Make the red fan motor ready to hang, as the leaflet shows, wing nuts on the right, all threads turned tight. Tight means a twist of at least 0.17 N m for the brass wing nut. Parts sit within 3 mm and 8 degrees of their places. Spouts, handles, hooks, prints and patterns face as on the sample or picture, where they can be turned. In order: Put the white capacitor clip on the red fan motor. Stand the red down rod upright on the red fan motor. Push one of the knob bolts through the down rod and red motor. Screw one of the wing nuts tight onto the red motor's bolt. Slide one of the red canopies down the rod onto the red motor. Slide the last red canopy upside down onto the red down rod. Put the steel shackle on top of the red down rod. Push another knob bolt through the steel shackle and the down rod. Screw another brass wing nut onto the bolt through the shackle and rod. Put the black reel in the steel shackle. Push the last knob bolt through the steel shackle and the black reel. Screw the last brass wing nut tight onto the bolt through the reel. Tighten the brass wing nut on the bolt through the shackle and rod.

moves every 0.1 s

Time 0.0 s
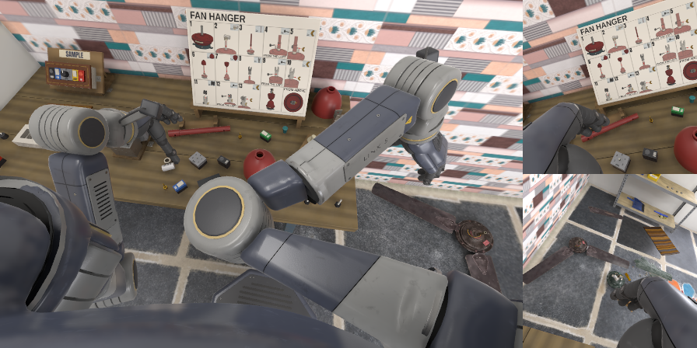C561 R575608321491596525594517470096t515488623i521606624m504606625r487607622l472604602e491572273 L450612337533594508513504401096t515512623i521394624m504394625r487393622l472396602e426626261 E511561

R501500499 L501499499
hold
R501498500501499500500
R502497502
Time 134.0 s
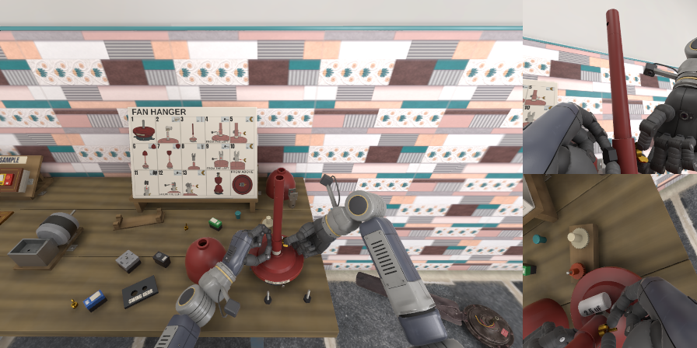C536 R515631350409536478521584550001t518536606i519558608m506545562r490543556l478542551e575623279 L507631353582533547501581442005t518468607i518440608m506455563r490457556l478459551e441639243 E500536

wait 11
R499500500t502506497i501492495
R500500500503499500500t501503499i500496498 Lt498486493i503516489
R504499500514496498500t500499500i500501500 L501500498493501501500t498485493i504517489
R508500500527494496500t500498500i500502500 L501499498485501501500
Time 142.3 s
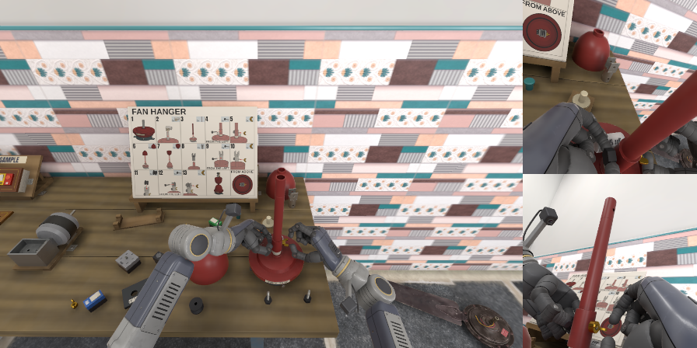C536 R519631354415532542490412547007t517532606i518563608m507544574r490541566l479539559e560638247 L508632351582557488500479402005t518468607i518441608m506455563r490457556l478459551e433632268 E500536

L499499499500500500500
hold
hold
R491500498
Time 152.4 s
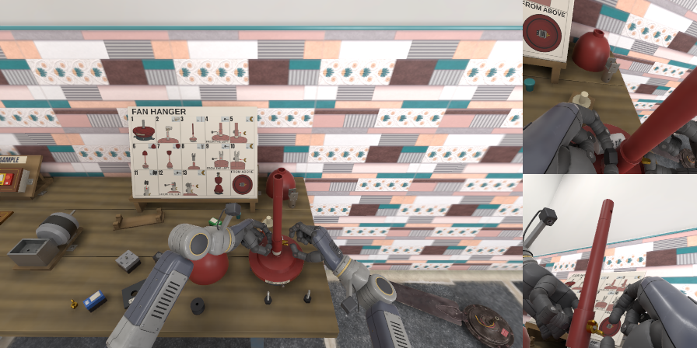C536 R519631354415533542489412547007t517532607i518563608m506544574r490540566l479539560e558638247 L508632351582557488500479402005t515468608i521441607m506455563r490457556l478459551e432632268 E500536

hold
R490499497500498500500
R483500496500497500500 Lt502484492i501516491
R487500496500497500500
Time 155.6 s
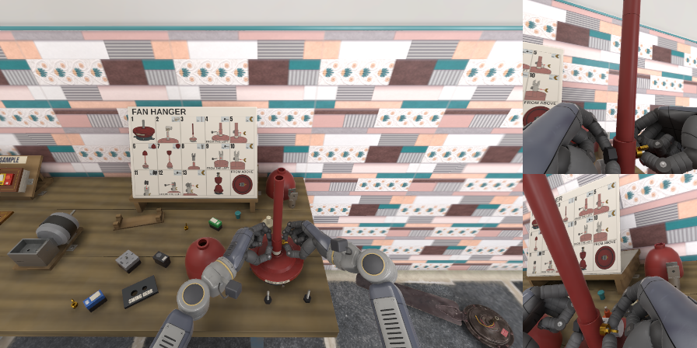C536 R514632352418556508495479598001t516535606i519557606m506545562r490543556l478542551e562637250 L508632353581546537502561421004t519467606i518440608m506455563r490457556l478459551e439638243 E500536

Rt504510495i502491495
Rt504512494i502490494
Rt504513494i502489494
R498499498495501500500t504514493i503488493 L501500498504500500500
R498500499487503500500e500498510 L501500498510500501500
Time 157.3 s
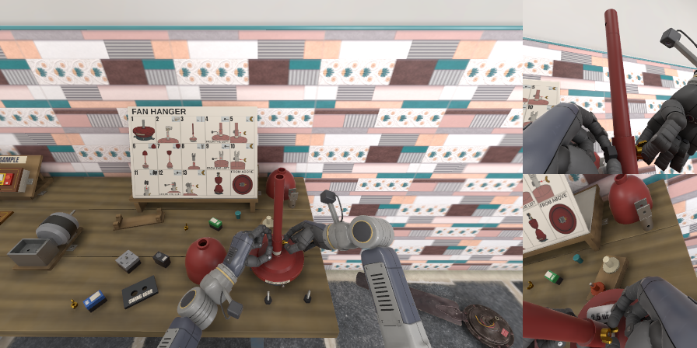C536 R515632351416553487513543589002t512534607i519557606m506545562r490543556l478542551e565633266 L508631353580534549502581442004t521467605i518439609m506455563r490457556l478459551e441639241 E500536

Rt507513492
Ri502489494
R498500499497501500500t505513493
R498500499483506502500
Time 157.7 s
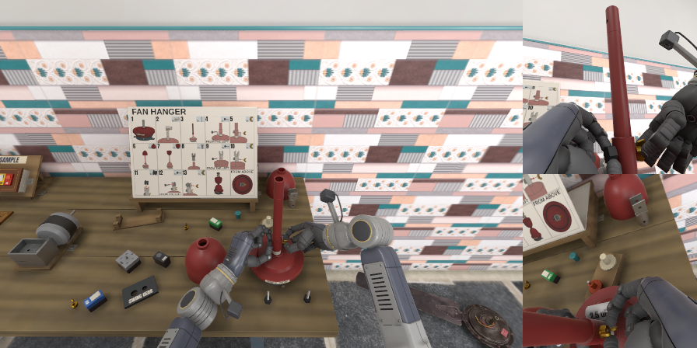C536 R515632351416552487514545588001t514535606i522557607m506545562r490543556l478542551e565633266 L507631353580533549502581442004t521467606i518440609m506455563r490457556l478459551e441639242 E500536

R498499499472510504500
R498498499479507503500 Lt496485493
hold
R498498499499500500500t506511494i495492496
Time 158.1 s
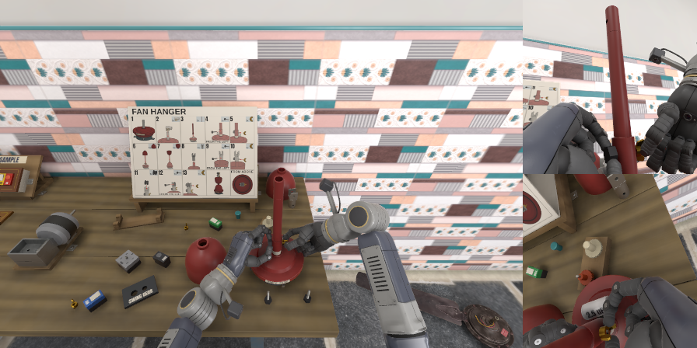C536 R515632351412544482520569570000t512535606i525555606m506545562r490543556l478542551e565630273 L507631353580533550502581442004t521467606i518440609m506455563r490457556l478459551e441639241 E500536

Ri495493497
R498499499502499499500t508509495
R499501498514495498500t509508496i501494497 Lt495487495i504519486
R499502498524491497500t509507497 Lt495489496i504518487
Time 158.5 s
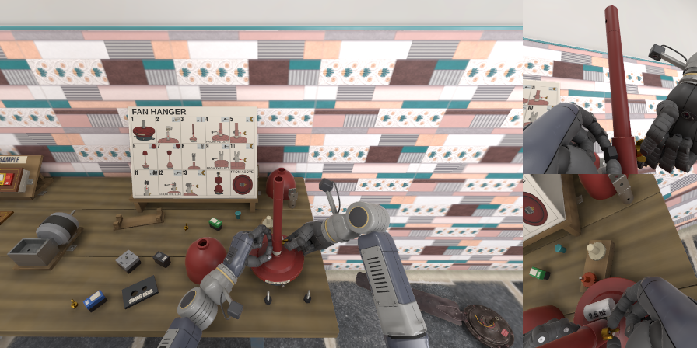C536 R514631351413547484519562576001t511535606i519556607m506545562r490543556l478542551e565631271 L508631353580533549502581442004t520467606i518439609m506455563r490457556l478459551e441639241 E500536

R498501498518493497500i501495497 Lt495490496
R498501499 Li504517487
R498501499t506508496i501494496 Li503517488
R498501499501500500500t505509496i501493496 Lt495491497
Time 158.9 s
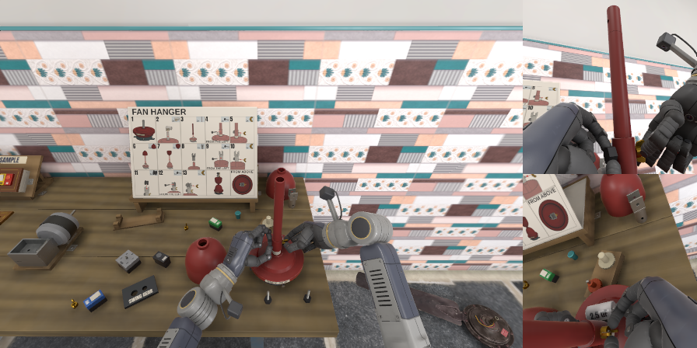C536 R515632351415551486515549586001t513534606i519557607m506545562r490543556l478542551e564632268 L507631353580533550502581442005t520467606i518439609m506455563r490457556l478459551e441639242 E500536

Rt505510496i501492496 Li503516489
Rt506511495i502491495
Rt504509496i501493496 Li501515489
Rt501503499i500498499
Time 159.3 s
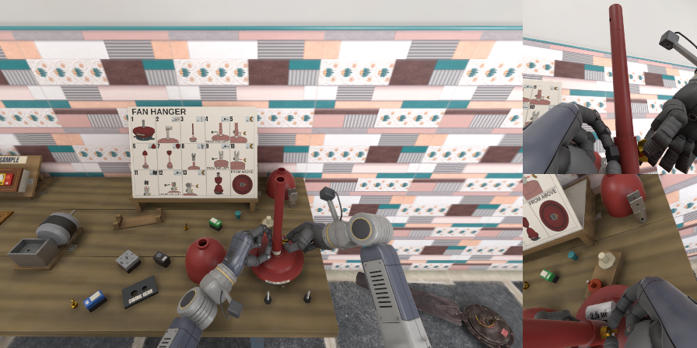C536 R515632351415551487515548586001t513534606i519556607m506545562r490543556l478542551e564632267 L507631354580533550503581442005t519467607i520439609m506455563r490457556l478459551e441639242 E500536

Rt500499500i500501500
Rt500498500i500502500 Lt498491497i503516489
Rt500496501i500503500
Rt500497500
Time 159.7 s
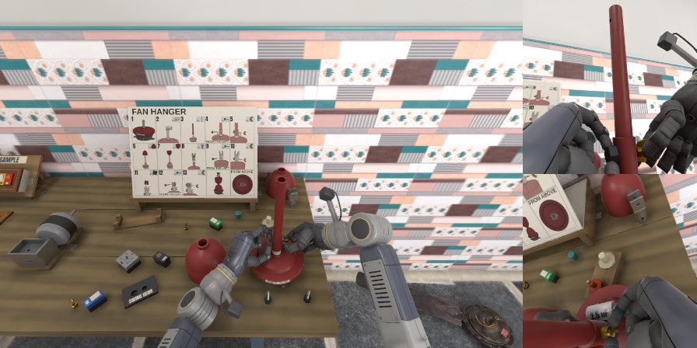C536 R514632351415551487516548586003t513533606i519557607m506545562r490543556l478542551e564632267 L507631353580533550502581442005t517467607i520439609m506455563r490457556l478459551e441639242 E500536

hold
Ri499502500m500500501 Lt501492497i499512492
R501498498501500500500t502501500m500499505r500498503l500500502 Lt502492497
R501497499509500499500
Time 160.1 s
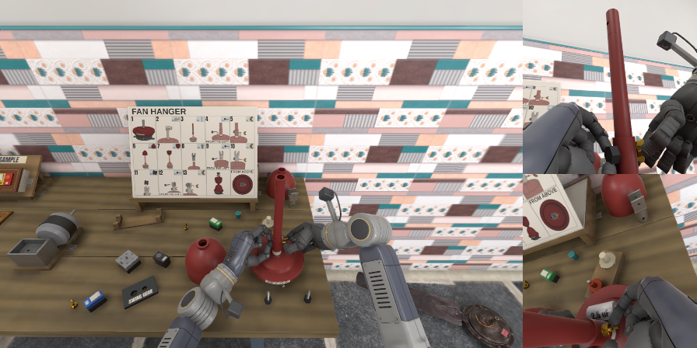C536 R514632351415551487515548586007t513531606i518561607m506545564r490542556l478542551e564633267 L508631353580533550502582442002t513466607i518442607m506455563r490457556l478459551e441639241 E500536

R501495500518500498500i500501500 L501499497501501500500t504493497i503513492
R501493500525501497500t502500500m500500504r500499504l501497503
R502493500527501496500t502500500i500501501m500500505r500500504l500498503
R502495502518501497500t502500500m500500505r500500504l500499503
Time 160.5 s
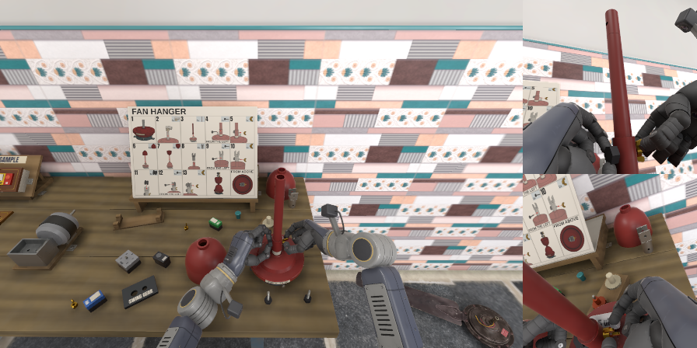C536 R515630352418557506517516597006t516531606i518562607m506544570r490540561l478540555e561637255 L508631354580533550502582443003t514466607i518442607m506455563r490457556l478459551e441638242 E500536

R501497504m500500502r500500504l501499504
R500498505501500501500t501500500m500500502r500500502
R499499505m500500502r500500502 Lt504492496i503512493
Rt502502499r500500501l500500501
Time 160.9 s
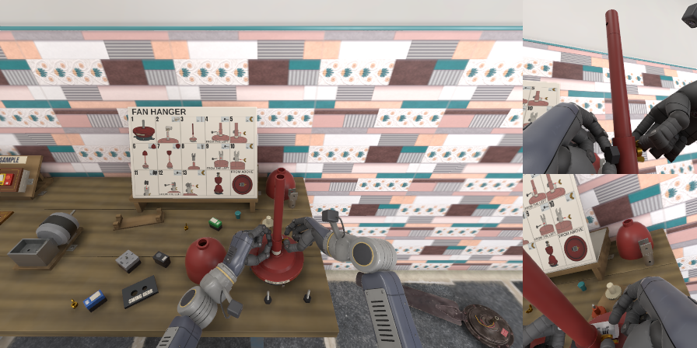C536 R515629354418557509518510598009t516529608i518562608m506544573r490540565l479539559e560637255 L507631354580533550502582442003t514466607i520441607m506455563r490457556l478459551e441639243 E500536

hold
Rt503504498 Lt502490494i494510495
hold
Rt504505497 Li495510495
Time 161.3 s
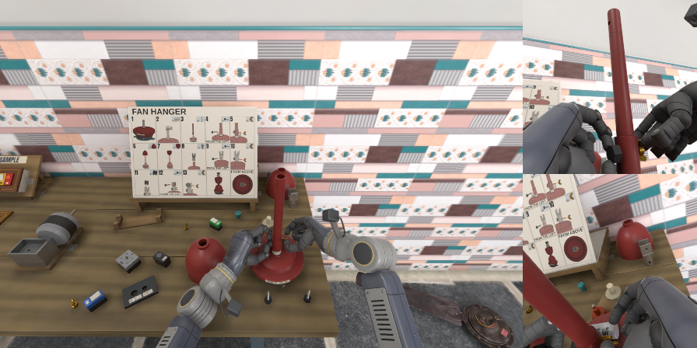C536 R515629354418557509518510598009t516529608i518562608m506544574r490540566l479539559e561637255 L507632354580533550502582442001t514464605i519442608m506455563r490457556l478459551e441639243 E500536

R499500503500500500500t504506497 Lt505492496i502512494
Li503512493
Rt504507497
Rt504508497
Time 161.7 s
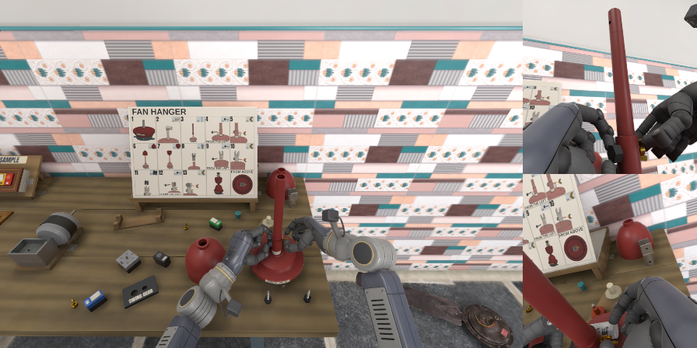C536 R515629354418557509517510598010t517528607i518562608m506544574r490540566l479539559e561637256 L507632355580533550502582442001t515464606i524442608m506455563r490457556l478459551e441639243 E500536

R498499505t504509496 Lt503492496i496510494
R498499506
Rt504510495
Rt504511495 Li501512493
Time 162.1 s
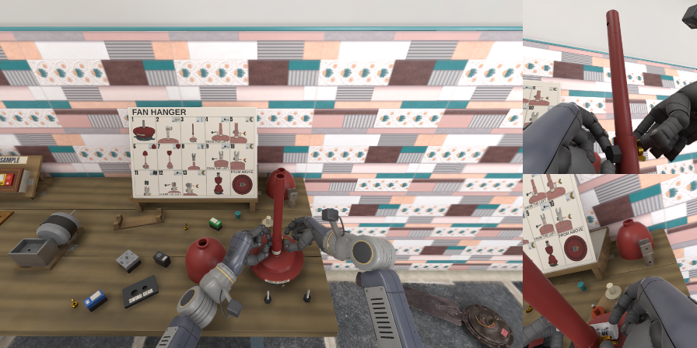C536 R515630355418557508517510598010t516528607i518562608m506544574r490540566l479539559e561637257 L507632355580533550502582442000t513464606i518442608m506455563r490457556l478459551e441639243 E500536

hold
Rt504511496
R499500503500502500500
R499503497500504500500 Lt504493496i503513492
R497505493504498500500t504511496
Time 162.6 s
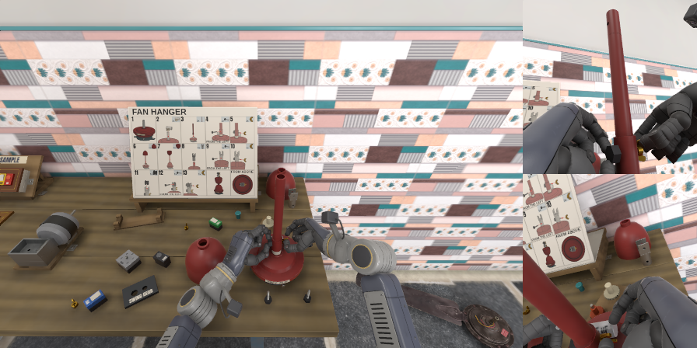C536 R515630353418557511519509598007t519531606i518562608m506544574r490540566l479539559e560637254 L507631354580533550502582443000t513464605i518442608m506455563r490457556l478459551e441639243 E500536

R495506493513485499500
R496505495515481499500
R498503498508489499500t500503500
R499502499t499501501
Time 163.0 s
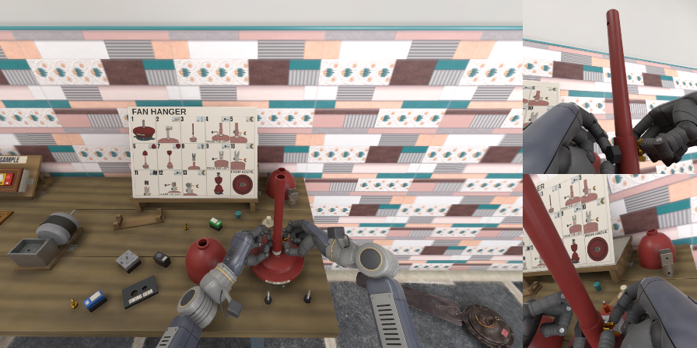C536 R514631352418557504500493600002t521536604i518562608m506544574r490540566l479539559e560637252 L507631354580533550502582443000t513465605i518443607m506455563r490457556l478459551e441639242 E500536

R499501499500500500500t498500501
R499501499t497499501 Lt503493497
Rt497498501
Rt497497501
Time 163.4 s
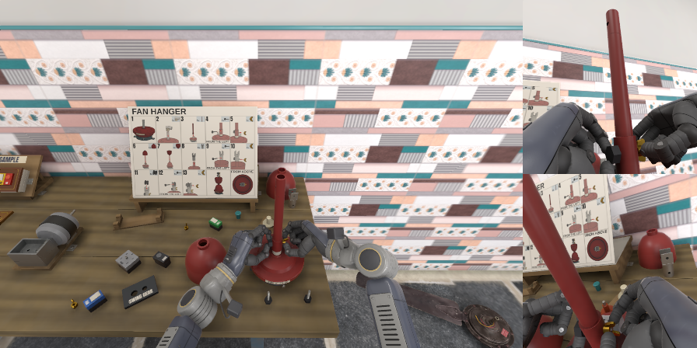C536 R514632351418557504500493600003t518535605i518562608m506544574r490540566l479539559e560637252 L507631354580533550502582443000t513464605i518443607m506455563r490457556l478459551e441638242 E500536

Rt498497501
R500499497t499497501
hold
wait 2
R500499497i500499499
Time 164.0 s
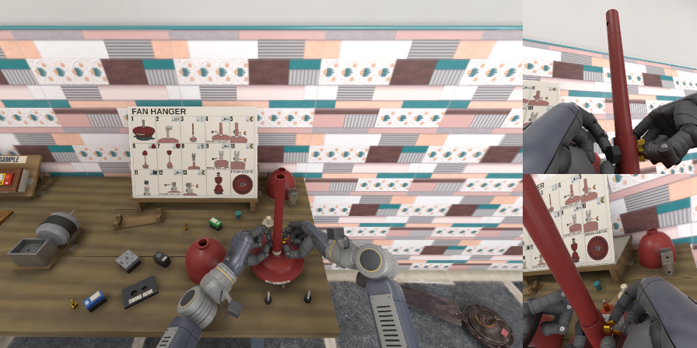C536 R514632351418557504500493600006t517532606i518563608m506544574r490540566l479539559e560637251 L507631354580533550502582442000t513464605i518443607m506455563r490457556l478459551e441638242 E500536

R500499496i500498499
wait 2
Ri500497499 Lt502495498i502509495
Ri500496499 Lt501498499i501503498
Lt500501500i500499500
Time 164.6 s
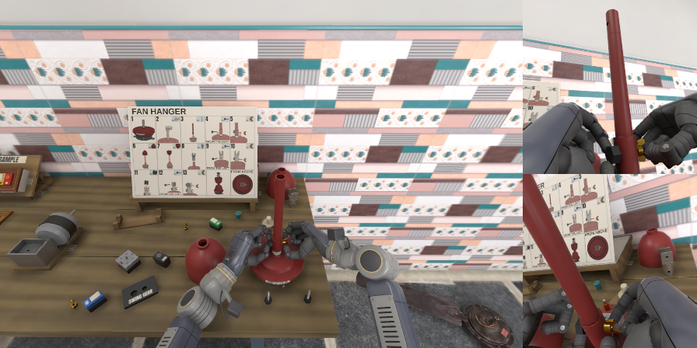C536 R514632351418557504500493600007t517532606i518564608m506544574r490540566l479539559e560637251 L507631354580533550502582442001t512465605i519442608m506455563r490457556l478459551e441638242 E500536

Lt500502500i499498500
Ri500496499 Lt500504500i499498499
R499500498 Lt501505500i500498499
Ri500497499 Lt502510501i499492499m500501505r500500503l500500503
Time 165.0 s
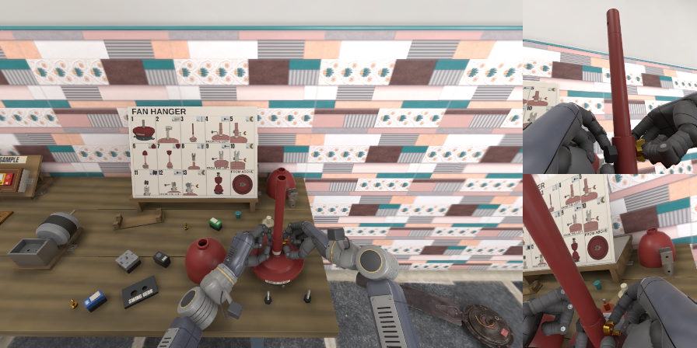C536 R514632351418557504500493600006t517532606i518562608m506544574r490540566l479539559e560637251 L508631353580533549502582443007t512468605i518437608m506455563r490457556l478459551e441639242 E500536

Lt504508501i499491499m500500506r500501503l500501503
Lt504506501i499491499m500499507r500502507l501502506
Lt504504501i500498500m500500506r500501503
Lt503504501i500501500m500501505l500500503
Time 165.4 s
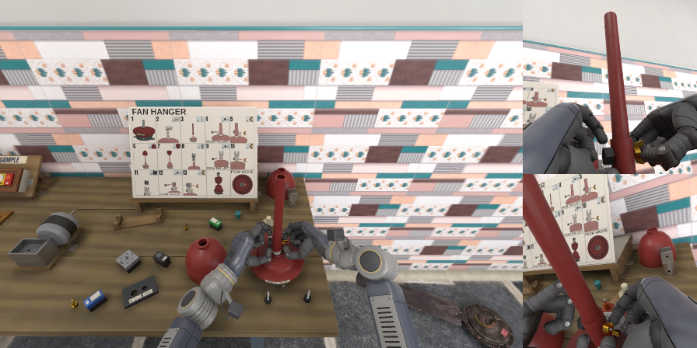C536 R514632351418557504500493600006t517532606i518561608m506544574r490540566l479539559e560637251 L508631353581533549501582443018t517474606i517428607m506455570r490459561l479461556e441639242 E500536

L499501499r500500502l500500502
Ri500499499 L498500499i500502500m500500502l500500502
L495500499
L491500499r500500502
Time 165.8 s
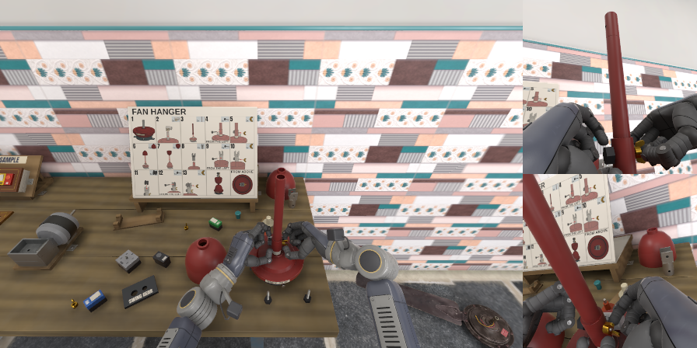C536 R514632351418557504500493600006t517532606i518561607m506544574r490540566l479539559e560638251 L507631353581533549501582443017t519476606i517431607m506456574r490459563l479461559e441639242 E500536

L485500499t498503500
Ri500499500 L481499499499500500500r500500502
L482496499491500500500t498500500
Ri499500500 L485494499483500500500t499498500r500501501
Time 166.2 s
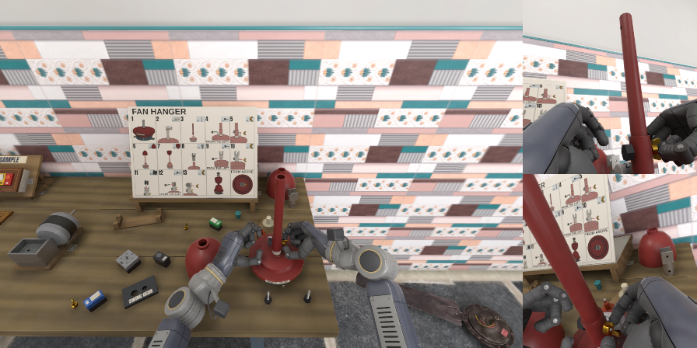C536 R514632351418557504500493600006t517532606i518561607m506544574r490540566l479539559e560637251 L500631353580536547501578438020t517478606i517431607m506456574r490459565l479461559e443639239 E500536

L486493499480500500500
L487493499479500500500
L488493499478500500500t500499500
R500499498 L490493499477500500500e489499515
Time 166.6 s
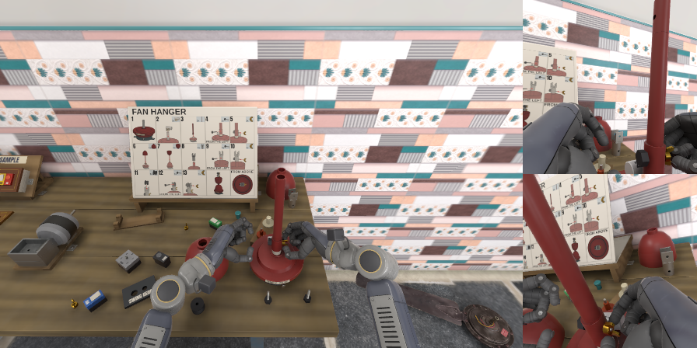C536 R514632351418557504500493600006t517532606i518562607m506544574r490540566l479539559e560638251 L495629352580549533501555417018t517476607i517431607m506456574r490460566l479461559e442639240 E500536

L490493500476500500500e488498520
Ri500500501 L491493500475500500500e488497525
R499500498 L490492500471499500500e483494535
R499500497 L490491499468499500500
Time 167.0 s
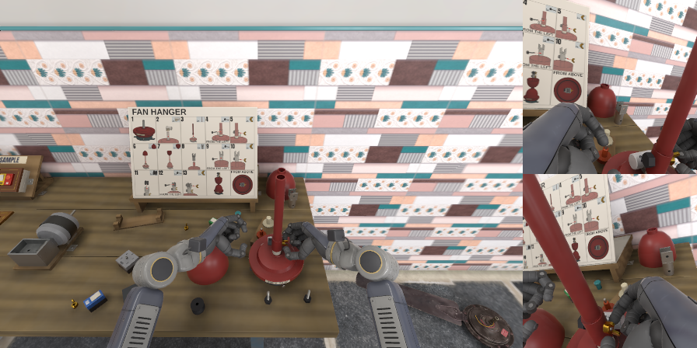C536 R514632350418557504500493600006t517532606i518563608m506544574r490540566l479539559e559638251 L491626352580559512501519402017t517476607i517431607m506456574r490460566l479461559e436637251 E500536

L493493499479499500500
L498497499492500500500
R500499498i500498499
hold
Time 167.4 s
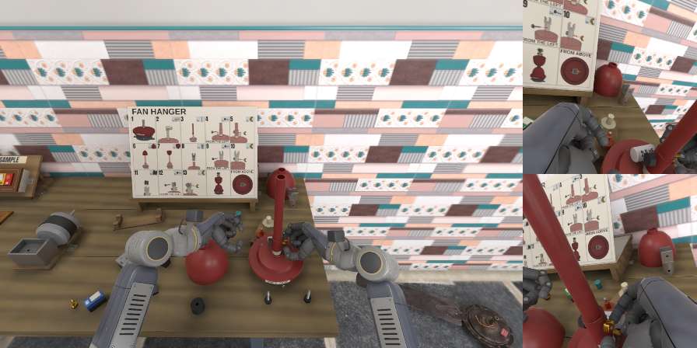C536 R514632350418557504500493600007t517532606i518563609m506544574r490540566l479539559e559638250 L489625351580560501501499400017t517476607i517431607m506456574r490460566l479461559e432635259 E500536

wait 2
Rt501498500i500500498
R500499500
R504499500
R508499500t500499500i500500499
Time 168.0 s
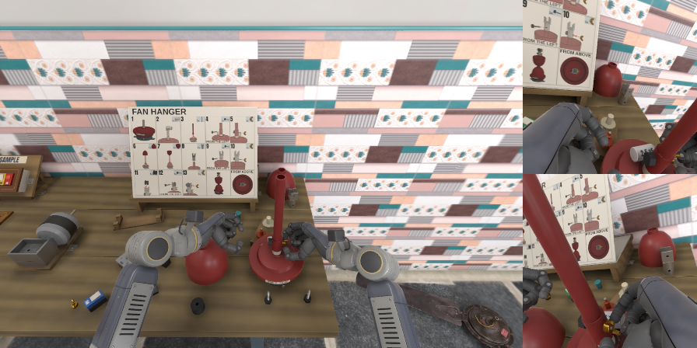C536 R515632350418557504500493600009t518530606i518564607m506544574r490540566l479539559e560638251 L489625351580560501501499400017t517476607i517431607m506456574r490460566l479461559e432635259 E500536

R514499500i500501500
R519499499i500501501
R523495498497500500500
R524491498493500500500
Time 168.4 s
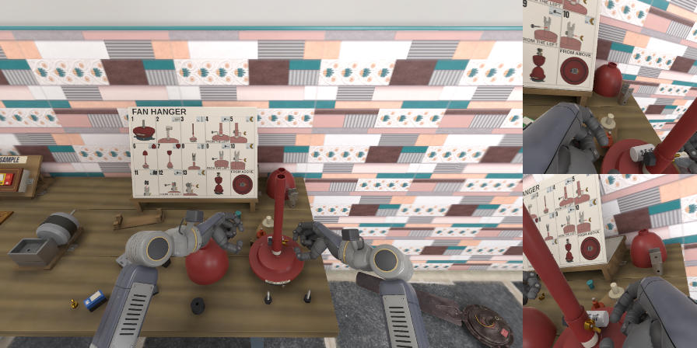C536 R523631350418557503500495600010t518530606i518565607m506544574r490540566l479539559e561637252 L489625351580560501501499400017t517476607i517431607m506456574r490460566l479461559e432635259 E500536

R523487498491500500500e515494516
R520486499490500500500
R516487499490500500500
R511489499492500500500
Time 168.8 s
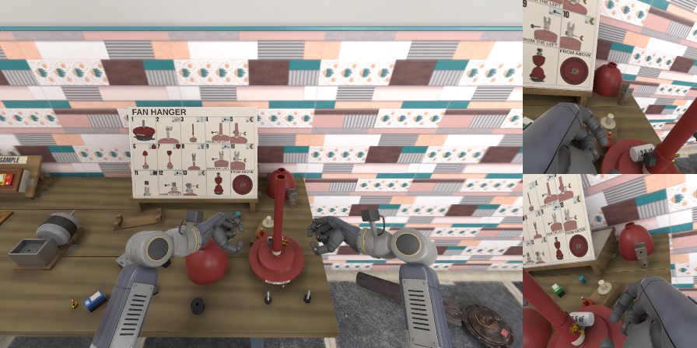C536 R531626349418557495501510600010t518530606i518565607m506544574r490540566l479539559e567635259 L489625351580560501501499400017t517476607i517431607m506456574r490460566l479461559e432635259 E500536

R505494499496500500500
R501498499
R500499499
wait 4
R499499500
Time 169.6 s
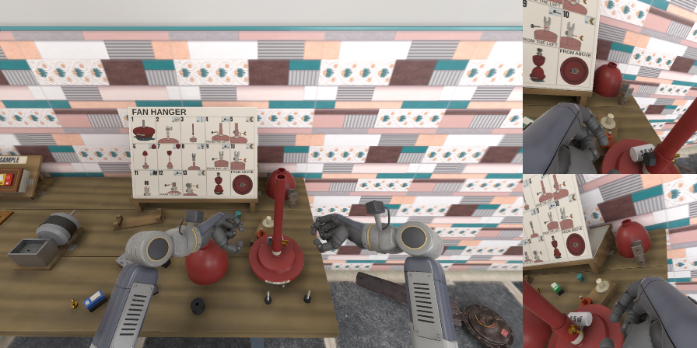C536 R533624349418556493501513599010t518530606i518565607m506544574r490540566l479539559e568634261 L489625351580560501501499400017t517476607i517431607m506456574r490460566l479461559e432635259 E500536

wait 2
R500500499
hold
L503499500
L510499501501501499500
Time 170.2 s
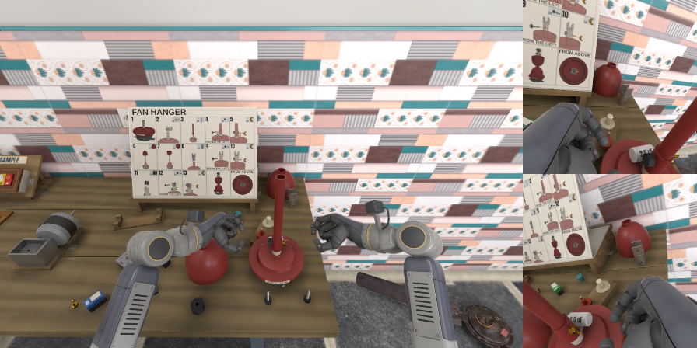C536 R533624349418556493501513599010t518530606i518565607m506544574r490540566l479539559e568634261 L490625352580560501501500400017t517476607i517431607m506456574r490460566l479461559e432635259 E500536

L516506502501501498500
L519520503500501498500
L520528503500501498500
L519529502501501498500
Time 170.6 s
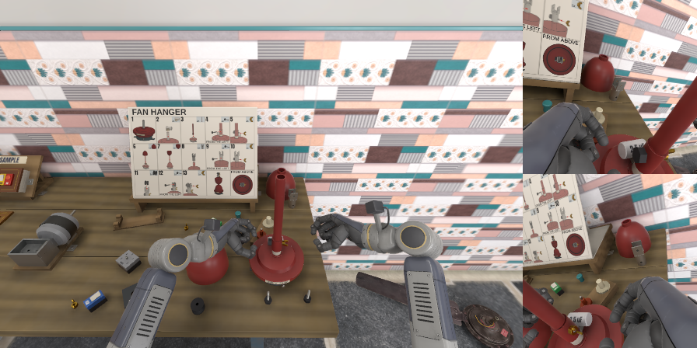C536 R533624349418556493501513599010t518530606i518565607m506544574r490540566l479539559e568634261 L499634353582558499499500400017t517476607i517431607m506456574r490460566l479461559e434635258 E500536

L516522500
L513510499
L508502499
L503500499
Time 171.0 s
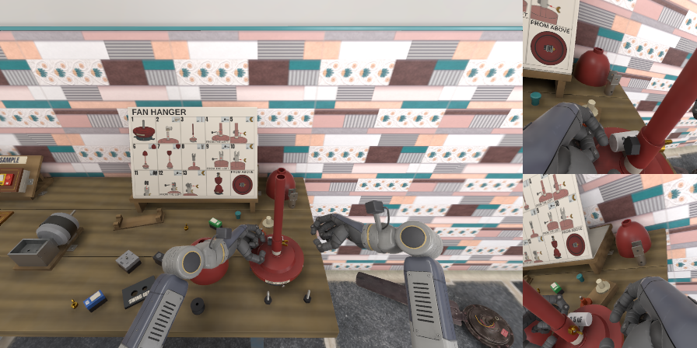C536 R533624349418556493501513599010t518530606i518565607m506544574r490540566l479539559e568634261 L504638353582557499499501400017t517476607i517431607m506456574r490460566l479461559e436636257 E500536

hold
hold
L501499500
L503499501
L504500501
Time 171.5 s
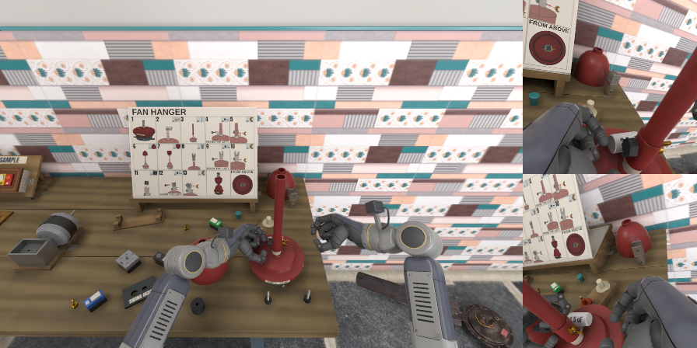C536 R533624349418556493501513599010t518530606i518565607m506544574r490540566l479539559e568634261 L504638354582557499499500400017t517476607i517431607m506456574r490460566l479461559e436636258 E500536

L504499501
L503499500
L501499499
hold
